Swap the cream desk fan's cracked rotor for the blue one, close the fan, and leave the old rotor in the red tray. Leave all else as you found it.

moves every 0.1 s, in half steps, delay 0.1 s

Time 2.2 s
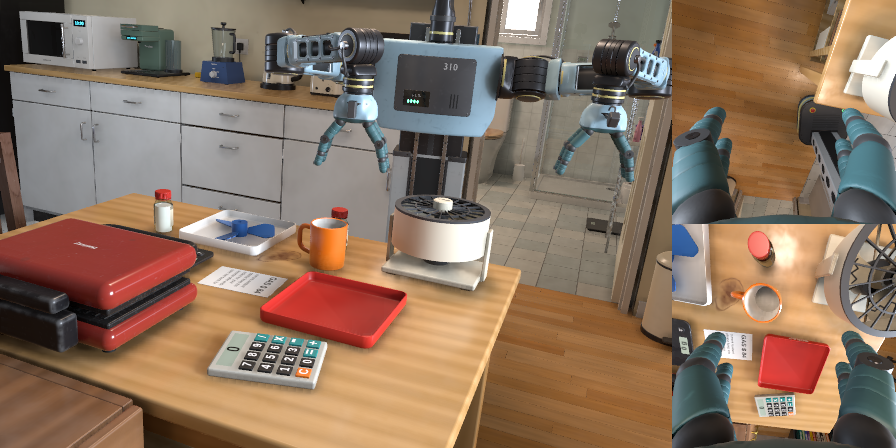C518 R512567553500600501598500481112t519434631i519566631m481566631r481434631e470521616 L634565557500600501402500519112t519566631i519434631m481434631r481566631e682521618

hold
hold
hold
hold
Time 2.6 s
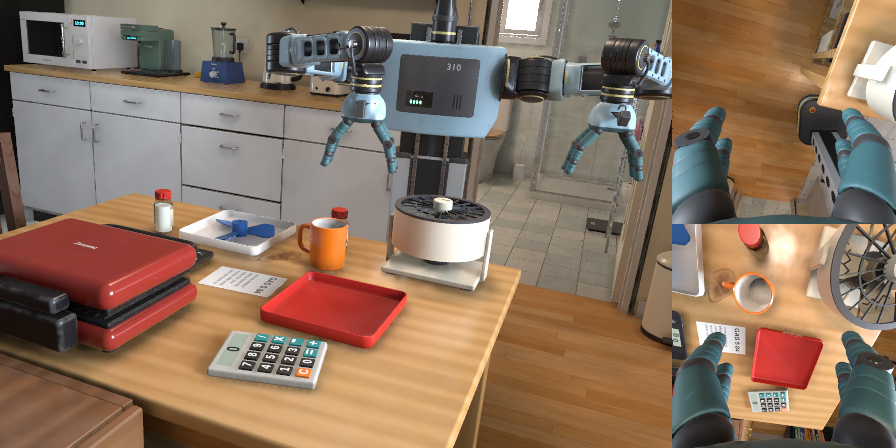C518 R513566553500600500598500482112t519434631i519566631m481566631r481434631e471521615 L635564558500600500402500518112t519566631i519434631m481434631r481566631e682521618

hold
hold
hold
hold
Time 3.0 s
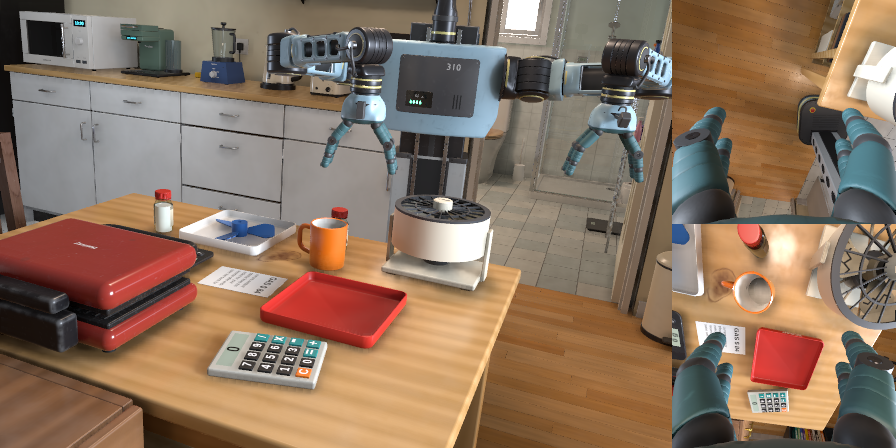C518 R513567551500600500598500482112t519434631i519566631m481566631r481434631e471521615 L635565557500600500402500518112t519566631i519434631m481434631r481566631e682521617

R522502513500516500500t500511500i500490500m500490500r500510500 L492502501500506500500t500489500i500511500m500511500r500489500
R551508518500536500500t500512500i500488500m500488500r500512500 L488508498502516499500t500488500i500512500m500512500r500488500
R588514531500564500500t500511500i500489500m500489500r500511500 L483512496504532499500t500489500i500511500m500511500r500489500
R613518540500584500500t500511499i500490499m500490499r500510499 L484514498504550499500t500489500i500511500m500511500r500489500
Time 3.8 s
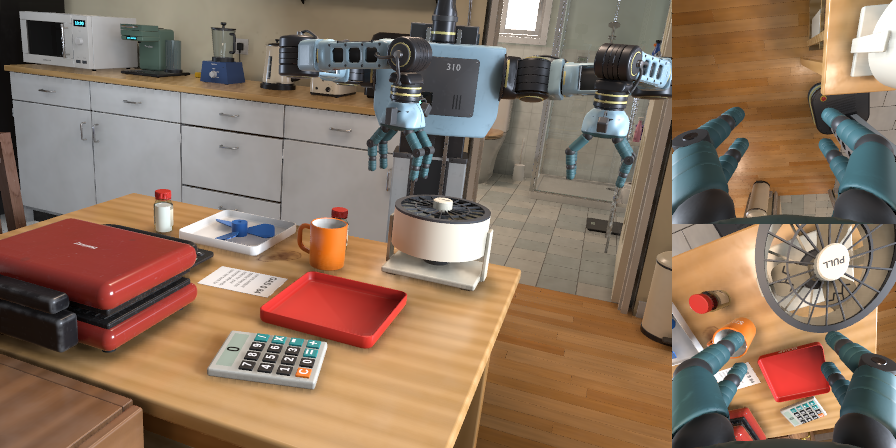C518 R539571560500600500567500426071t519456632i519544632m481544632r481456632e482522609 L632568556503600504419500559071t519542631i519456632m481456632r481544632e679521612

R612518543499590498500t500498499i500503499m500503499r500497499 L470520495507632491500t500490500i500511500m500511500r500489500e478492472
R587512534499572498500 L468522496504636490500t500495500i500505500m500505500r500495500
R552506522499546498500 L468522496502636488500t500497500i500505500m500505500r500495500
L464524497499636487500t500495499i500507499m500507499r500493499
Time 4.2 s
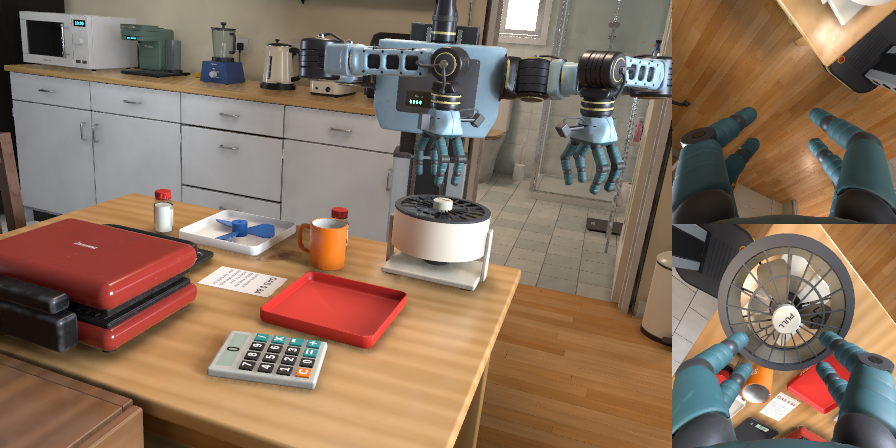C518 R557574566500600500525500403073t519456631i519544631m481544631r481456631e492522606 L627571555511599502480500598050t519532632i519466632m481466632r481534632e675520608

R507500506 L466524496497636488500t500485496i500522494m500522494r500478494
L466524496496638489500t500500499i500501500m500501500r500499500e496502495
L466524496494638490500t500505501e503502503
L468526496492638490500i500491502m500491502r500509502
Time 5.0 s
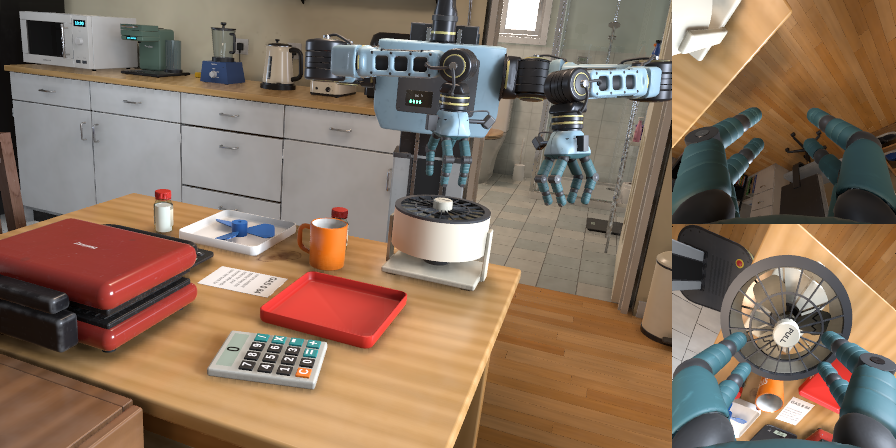C518 R559574567500600500519500402074t519455631i519545631m481545631r481455631e493523606 L617580552506597476597500523045t519531631i519470631m481470631r481530631e677523610

L468526496486638503500e523514530
L470526495487638505500e515510522
L470526495488638507500
L469526493490636508500
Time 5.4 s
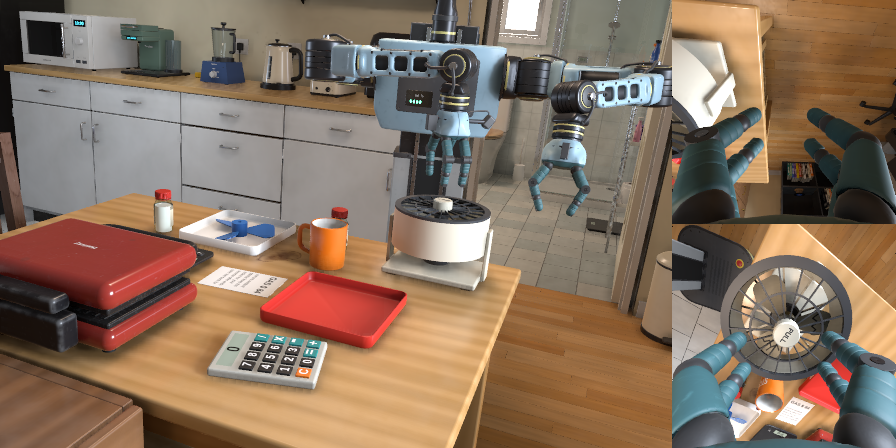C518 R559574567500600500519500402074t519455631i519545631m481545631r481455631e493523606 L611584551484595474586500448045t519531631i519470631m481470631r481530631e680525614

L469526493491636510500
L468526491492634512500
L469524493494628513500
L468524496496618512500e456512444
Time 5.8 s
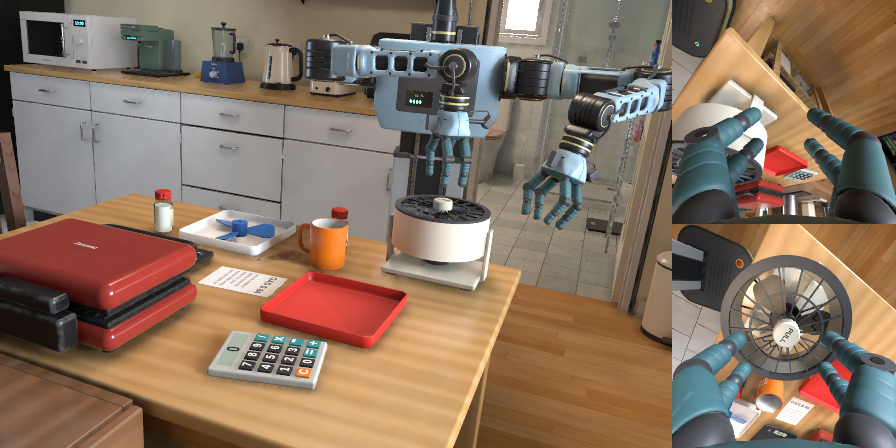C518 R559574567500600500519500402074t519455631i519545631m481545631r481455631e492523606 L606589550464593491527501404045t519531631i519470631m481470631r481530631e677528610

L470524499498600512500e452510446
L468524502499580509500
L469524504500558506500
L470524506500538504500
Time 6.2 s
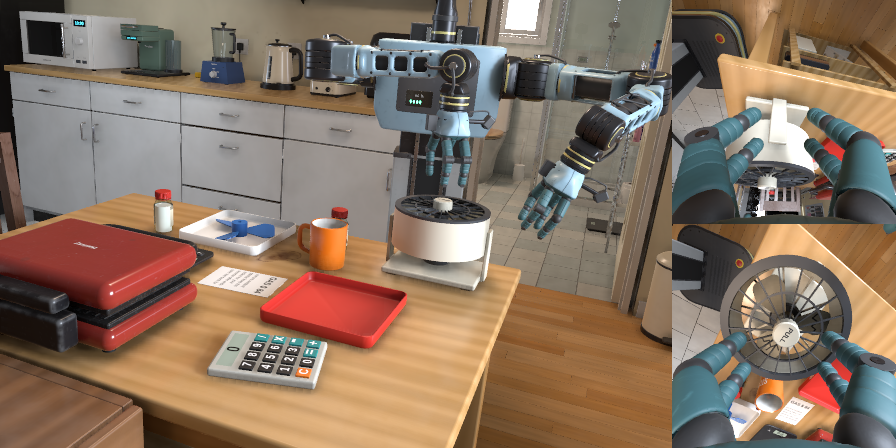C518 R559574567500600500519500402074t519455631i519545631m481545631r481455631e492523606 L601593550459591512472500404045t519531631i519470631m481470631r481530631e670529602

L473524507499522503500
L476522505
L481518506
L483514507499500498500
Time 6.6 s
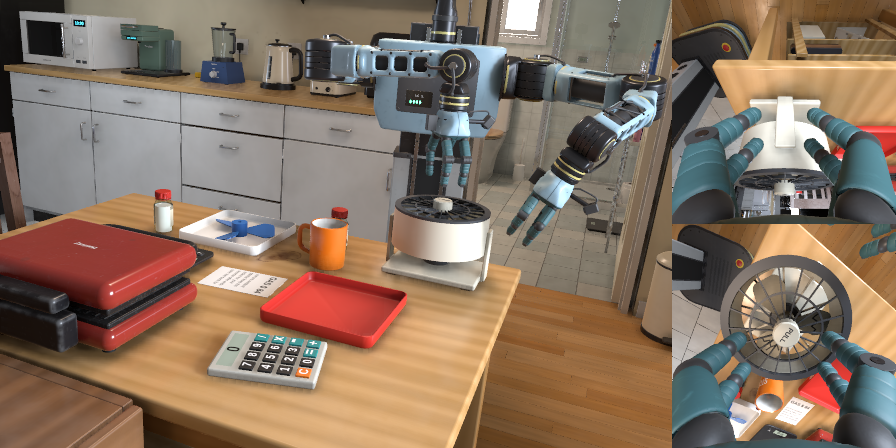C518 R559574567500600500519500402074t519455631i519545631m481545631r481455631e493523606 L597597551460590517460500408045t519531631i519470631m481470631r481530631e667531599

L484512509
L484512509
L486512508
L486512508
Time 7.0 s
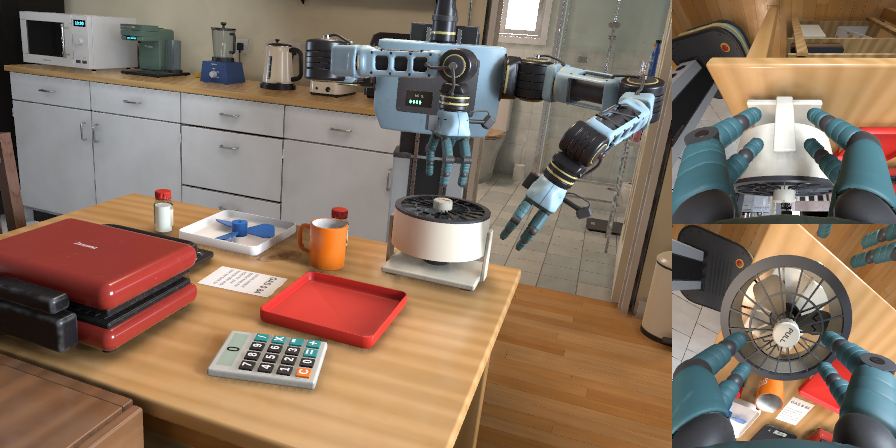C518 R559574567500600500519500402074t519455631i519545631m481545631r481455631e493523606 L594600551460590517460500408045t519531631i519470631m481470631r481530631e665532598

hold
hold
hold
hold
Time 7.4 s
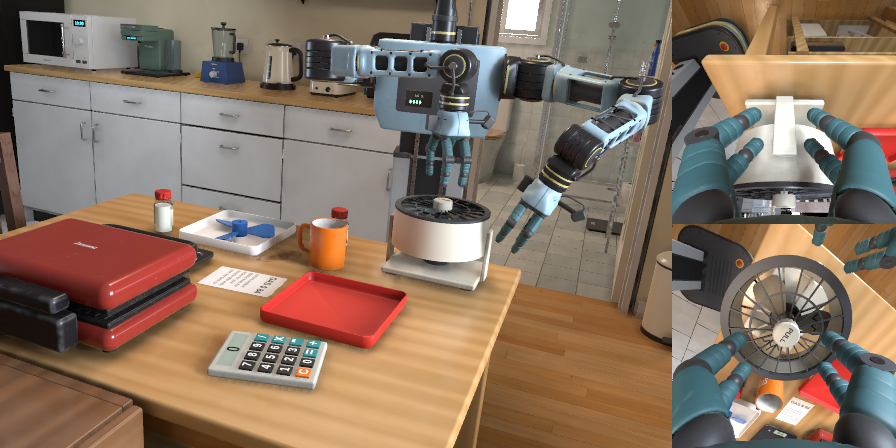C518 R559574567500600500519500402074t519455631i519545631m481545631r481455631e493523606 L593601552460590517460500408045t519531631i519470631m481470631r481530631e665533598

hold
hold
hold
R498498505 L497498503
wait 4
R497508499t500506500i500495500m500495500r500505500 L497508503
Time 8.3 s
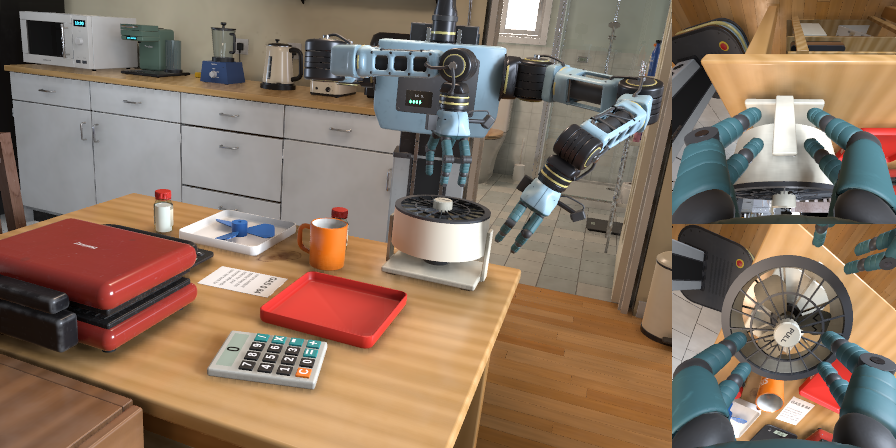C518 R559574568500600500519500402074t519455631i519545631m481545631r481455631e492523606 L593601552460590517460500408045t519531631i519470631m481470631r481530631e665533598

R499518498 L493520505
R500530496t500505500i500495500m500495500r500505500 L490532506500498500500
R502538495t500505500i500495500m500495500r500505500 L485540506
R503542497t500505500i500495500m500495500r500505500 L484546509e482514488
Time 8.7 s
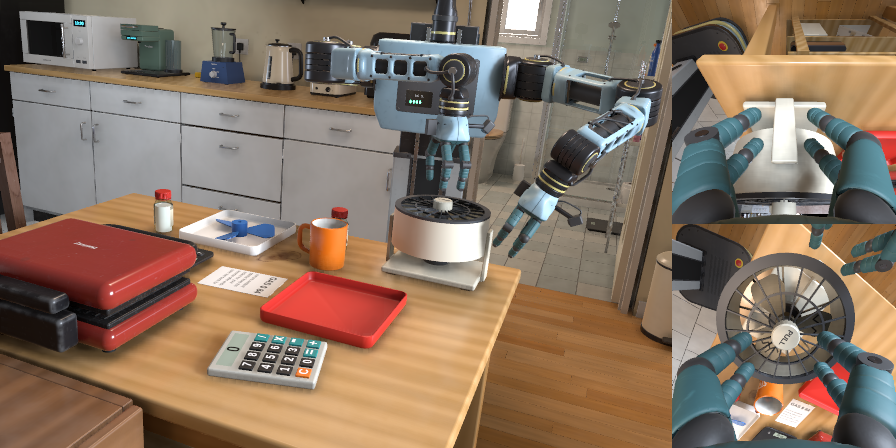C518 R559578567500600500519500402062t519462631i519540631m481540631r481460631e493525606 L592605553460590517460500408045t519531631i519470631m481470631r481530631e664534597

R501544497t500505500i500495500m500495500r500505500 L480548510
R500544500t500505500i500495500m500495500r500505500 L479546511
R499542503t500505500i500495500m500495500r500505500 L480542510
R497528503t500505500i500495500m500495500r500505500 L486528508
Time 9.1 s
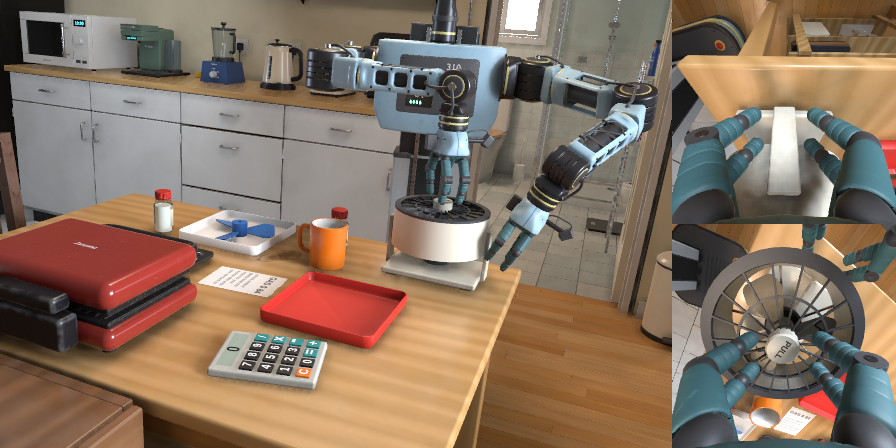C518 R559585566500600500519500402050t519468631i519534631m481534631r481466631e494528606 L589613554460590517461500408045t519531631i519470631m481470631r481530631e661537595

Rt500505500i500495500m500495500r500505500 L491514506
Rt500505500i500495500m500495500r500505500
Rt500505500i500495500m500495500r500505500
Rt500505500i500495500m500495500r500505500
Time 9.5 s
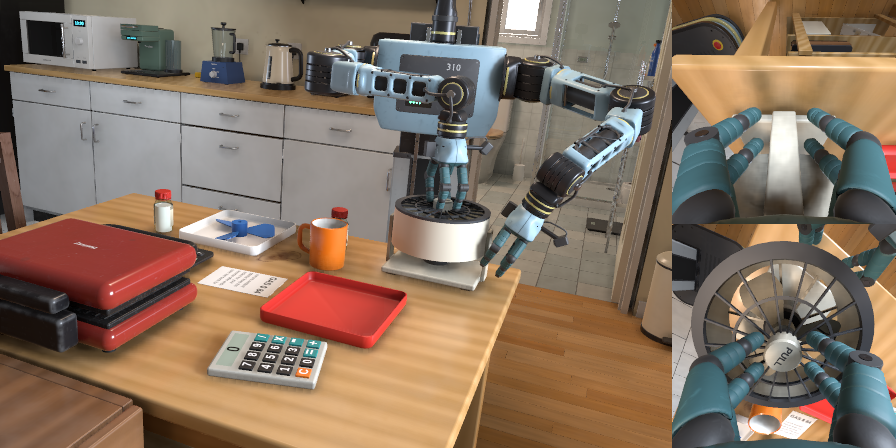C518 R559587566500600500519500402038t519474631i519529631m481529631r481471631e493529606 L588615554460590517461500408045t519531631i519470631m481470631r481530631e661538595

Rt500505500i500495500m500495500r500505500
Rt500505500i500494500m500494500r500506500
Rt500505500i500494500m500494500r500506500 Lm500509500r500491500
Rt500502500i500494500m500494500r500506500 Lm500516499r500484499
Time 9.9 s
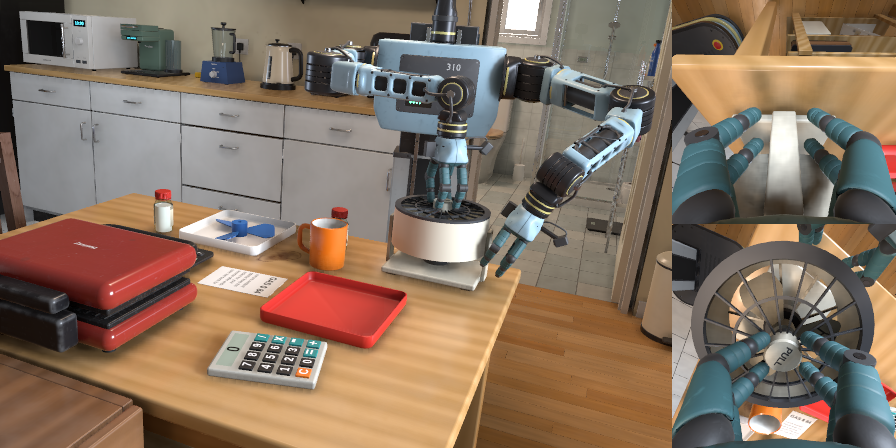C518 R559587566500600500519500402026t519480631i519522631m481522631r481478631e493529606 L588615554460590517461500408045t519531631i519470631m481471631r481529631e661538595

Rt500499500i500494500m500494500r500506500 Lm500522494r500478494
Ri500494500m500494500r500506500 Lm500522492r500478492
Ri500497500m500494500r500501500 Lm500522492r500478492
Rt500509497i500487495m500487495r500514495
Rt500525489i500466481m500467481r500536480
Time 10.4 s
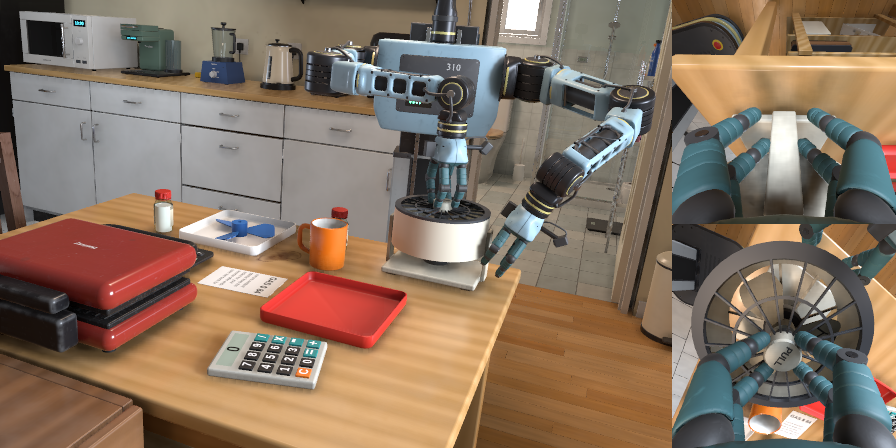C518 R559587566500600500519500402023t519479631i519518632m481517632r481481632e493529606 L588615554460590517461500408045t519531631i519470631m481479631r481521631e661538595

Rt500535479i500453461m500454461r500549460 Lm500521492
Rt500536477i500451456m500452457r500550455
Rt499534478m500453457
hold
hold
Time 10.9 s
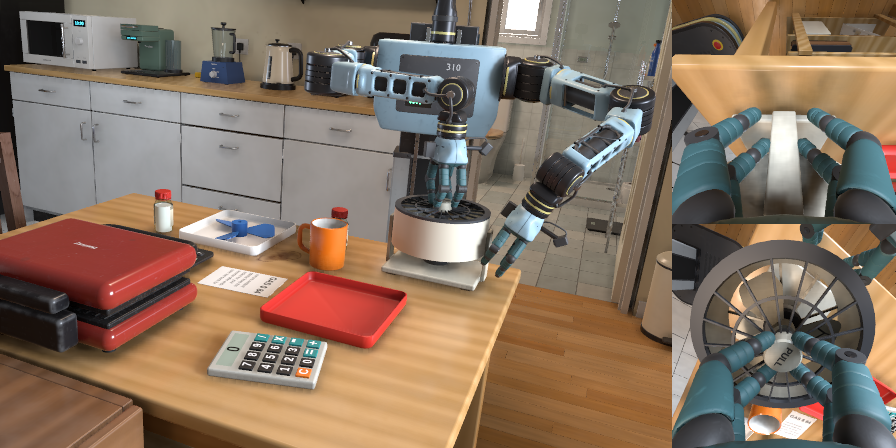C518 R559587566500600500519500402015t520484629i519515630m481514630r481484631e493529606 L588615554460590517461500408045t519531631i519470631m481479631r481521631e661538595

R499494503 L499502503
R497490503 L499504503
R497488503
R495484504e497490499
R493482505e498486501
R493484505
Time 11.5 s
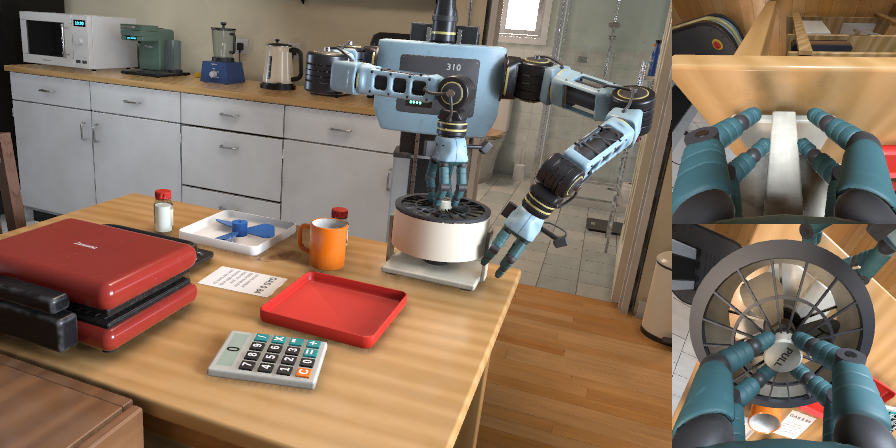C518 R559585566500600499519499402015t520484629i519515630m481514630r481484630e493528606 L588615554460590517461500408045t519531631i519470631m481479631r481521631e661538595

R495492504
R496490501
R494490502
R495488504
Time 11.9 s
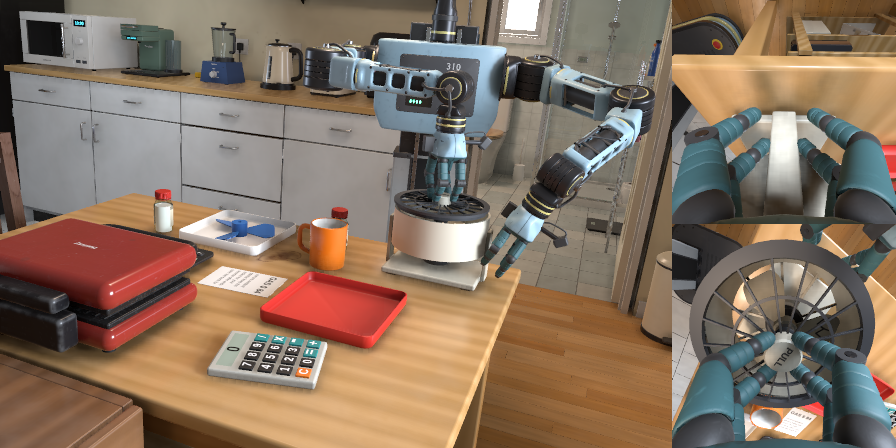C518 R558584567500600500519500402015t520484629i519515630m481514630r481484630e492527606 L588615554460590517461500408045t519531631i519470631m481479631r481521631e661538595

R495488504
R497488503
R497486503
R497486503t499533480
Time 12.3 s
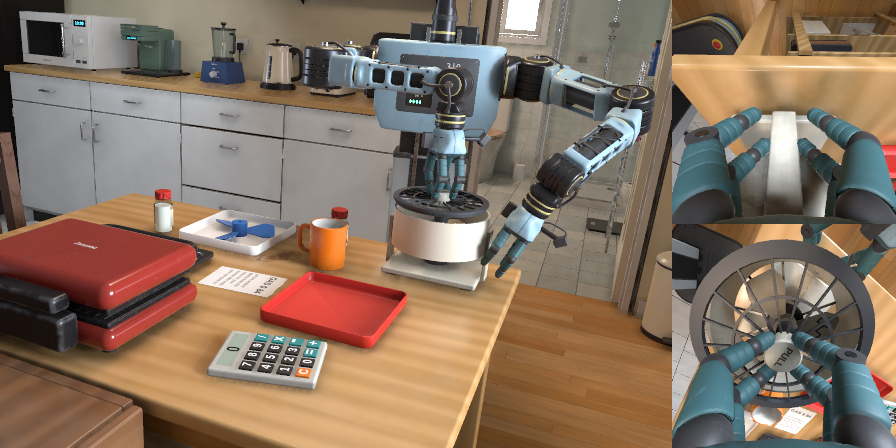C518 R558582567500600500519500402015t520484629i519515630m481514630r481484630e492526606 L588615554460590517461500408045t519531631i519470631m481479631r481521631e661538595

R497488503
hold
hold
hold
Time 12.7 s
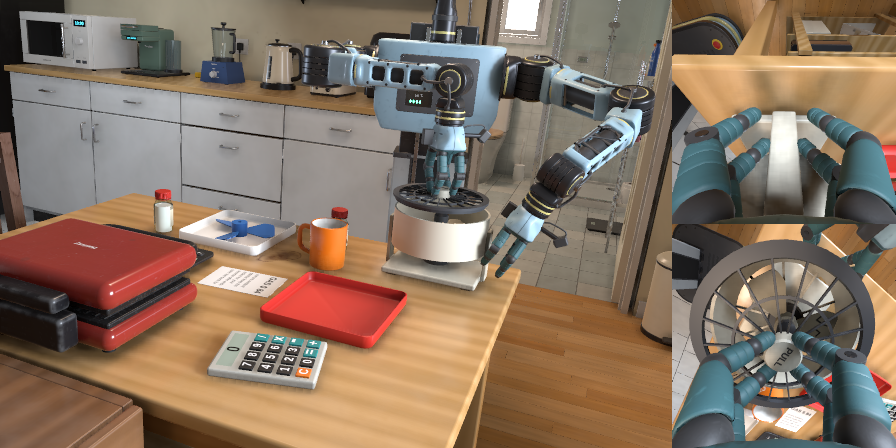C518 R558581567500600500519500402014t520484629i519515630m481514630r481484630e491526606 L588615554460590517461500408045t519531631i519470631m481479631r481521631e661538595

R484480509
R464464517
R427454534
R395456549
R370460561e375480559
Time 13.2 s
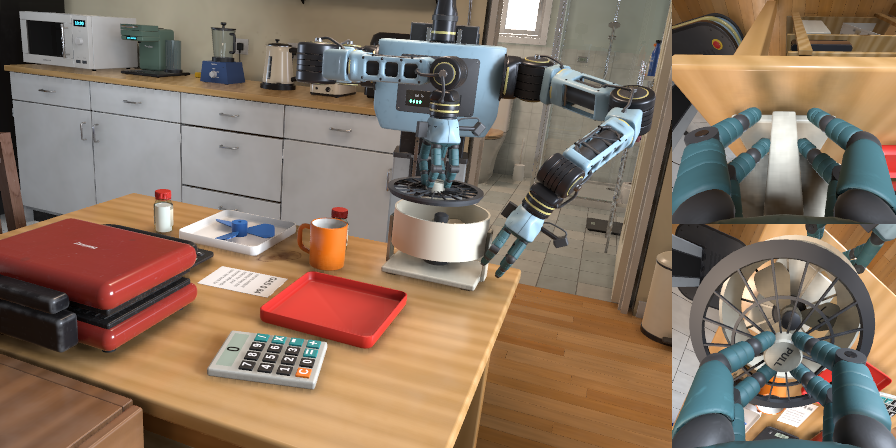C518 R551576570500600499519499402014t520484629i519515630m481514630r481484630e482523610 L588615554460590517461500408045t519531631i519470631m481479631r481521631e661538595

R359462568
R355462569
R354464570
R354466570503502501500
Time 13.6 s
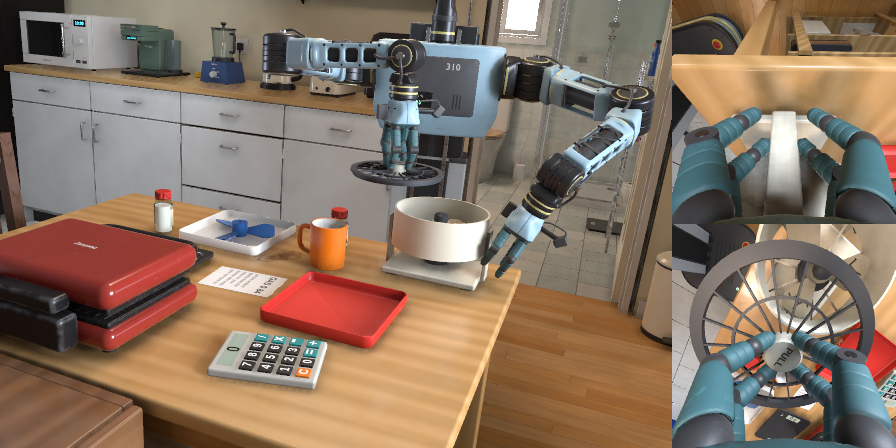C518 R529570580501600499519499402014t520484629i519515630m481514630r481484630e461521623 L588615554460590517461500408045t519531631i519470631m481479631r481521631e661538595

R354470570503506501500
R352476573503514501500
R352484573503522503500
R351490573503530503500
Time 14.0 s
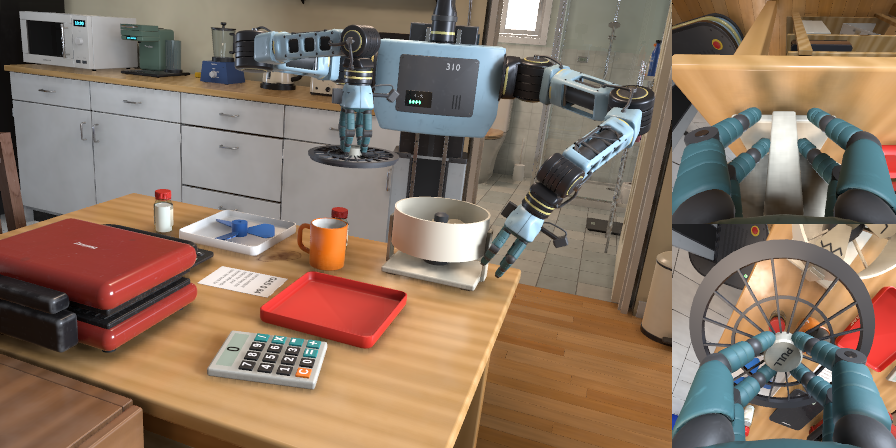C518 R505565591501600499514499401014t520484629i519515630m481514630r481484630e445523643 L588615554460590517461500408045t519531631i519470631m481479631r481521631e661538595

R352496571501536502500
R352498571501542502500t498532480i501452456m501454457r501548455
R352500573501544502500
R351500573503546501500
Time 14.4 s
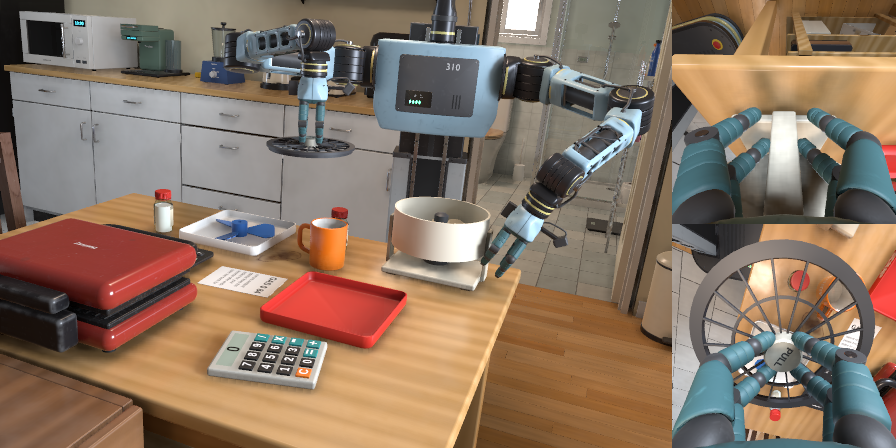C518 R481565602501600499495499400015t520484629i519515630m481514630r481484630e438525668 L588615554460590517461500408045t519531631i519470631m481479631r481521631e661538595

R351500573503546501500
R350500571503546501500
R350498571501544502500e519516600 Le497502499
R352498573501544502500e523516588
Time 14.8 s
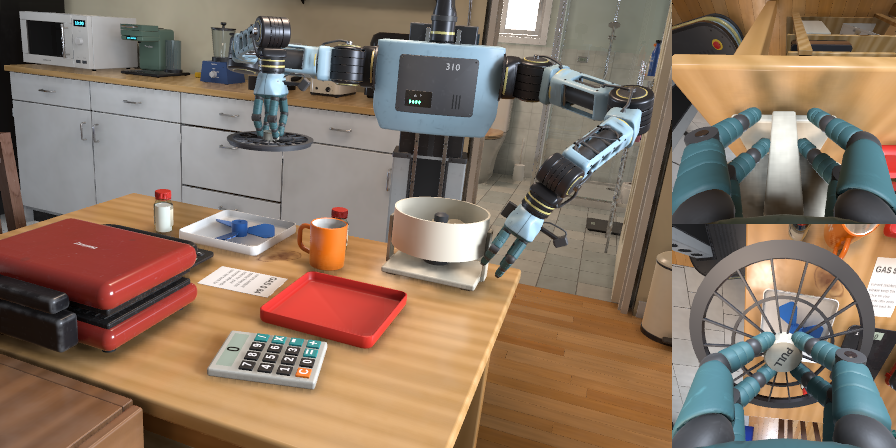C518 R457565613501600499470500405015t519484629i519515630m481514630r481484630e440527688 L588615554460590517461500408045t519531631i519470631m481479631r481521631e661538595

R352500573501544502500e521514573
R352500573501546502500e521512556
R351500573501546504500t498532481i501452456m501454457r501548456
R351500573501546502500i501452456m501454457r501548456
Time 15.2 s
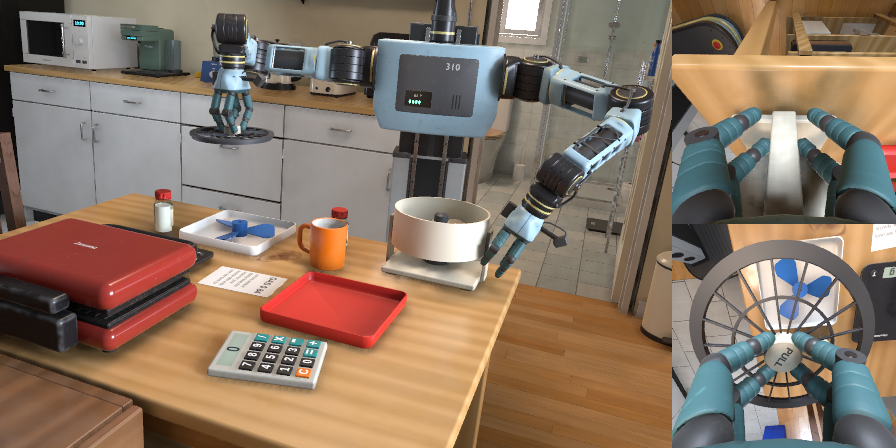C518 R433565625501600499447500415015t519484629i519515630m481514630r481484630e443530699 L588615554460590517461500408045t519531631i519470631m481479631r481521631e660538595

R351500573501544502500i501452456m501454457r501548456
R352500573501544502500i501452456m501454457r501548456
R354506572501544504500i501452456m501454457r501548456
R368536564501540504500i501452456m501454457r501548456e497500486
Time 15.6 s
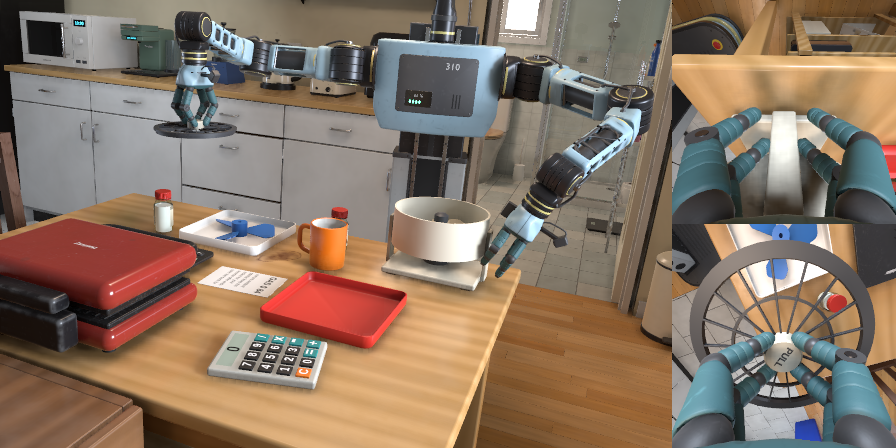C518 R409565636501600499428500430015t519484629i519515630m481514630r481484630e444529701 L588615554460590517461500408045t519531631i519470631m481479631r481521631e660538595

R388570554501534504500i501452456m501454457r501548456e496506484
R425610539501524504500i501452456m501454457r501548456
R460636523501516504500i501452456m501454457r501548456
R485654510i501452456m501454457r501548456
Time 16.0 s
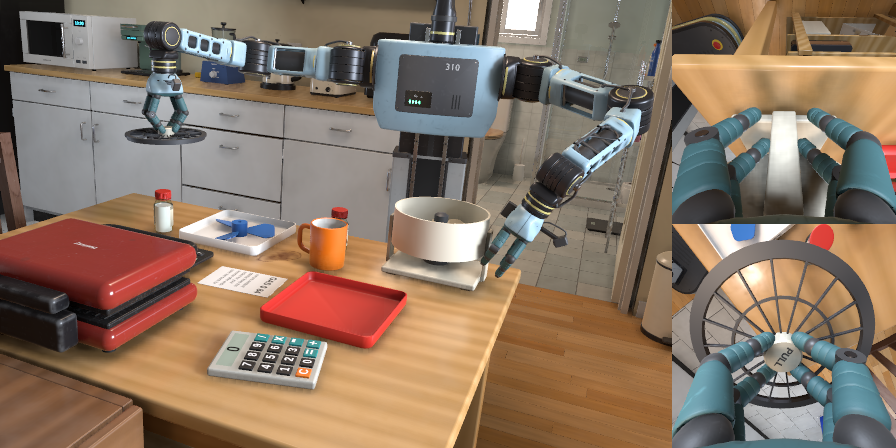C518 R392577644501600499417501444015t519484629i519515630m481514630r481484630e443530700 L588615554460590517461500408045t519531631i519470631m481479631r481521631e660538595

R496658506501506502500i501452455m501454456r501548455
R500656504i501452455m501454456r501548455
R501650504i501452455m501454456r501548455
R501628504i501452455m501454456r501548455
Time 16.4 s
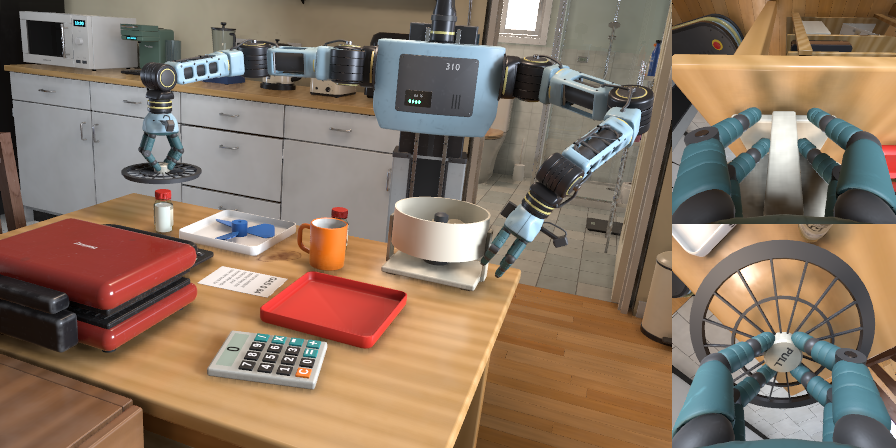C518 R391602644501600500415501447015t519484629i519515630m481514630r481484630e442530697 L588615554460590517461500408045t519531631i519470631m481479631r481521631e660538595

R501602502i501452455m501454456r501548455
R501572502i501452455m501454456r501548455
R501550504i501452455m501454456r501548455
R501528504i501452455m501454456r501548455
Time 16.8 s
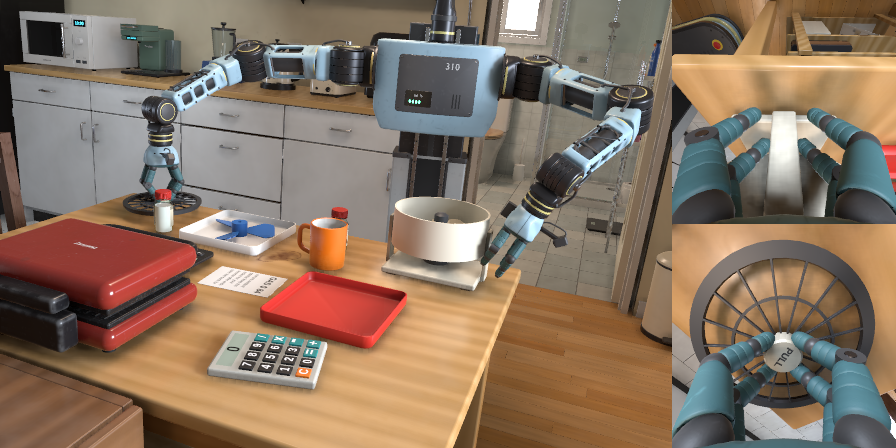C518 R391619644501600500415501447015t519484629i519515630m481514630r481484630e441531692 L588615554460590517461500408045t519531631i519470631m481479631r481521631e660538595

Ri501452455m501454456r501548455
Ri501452455m501454456r501548455
R503502501i501452455m502454457r501548455
Ri501452455m502454457r501548455
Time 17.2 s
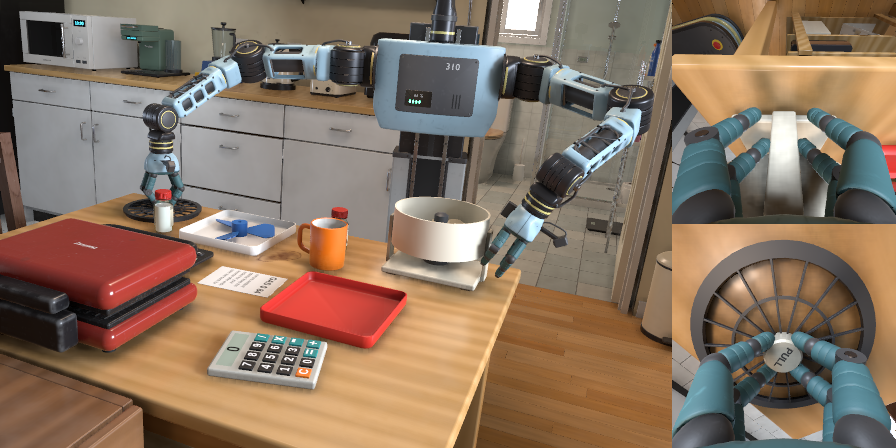C518 R391621644500600500415500447015t519484629i519515630m481514630r481484630e440531691 L588615554460590517461500408045t519531631i519470631m481479631r481521631e660538595

Ri501452455m502454457r501548455
Rt499517493i501470483m501471483r501530483
R501500502t500499500i500499500m500500499r500499500
R501498502t500498500i500502500m500502500r500498500
R501496502t500497500i500504500m500504500r500497500
R504480500t500490500i500512500m500513500r500489500
R509456496t499480501i500521500m500523500r500480500e507504523
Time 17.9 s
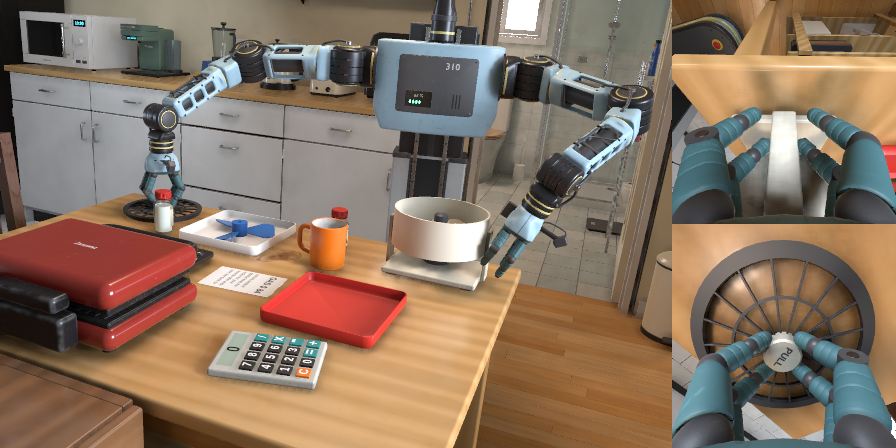C518 R391621644500600500415500447023t519480630i519519631m481518630r481480631e441531692 L588615554460590517461500408045t519531631i519470631m481479631r481521631e660538595

R532432487
R566418471t499492501i500510500m500510500r500491500
R597412457i500503500m500502500
R618412446t500502500
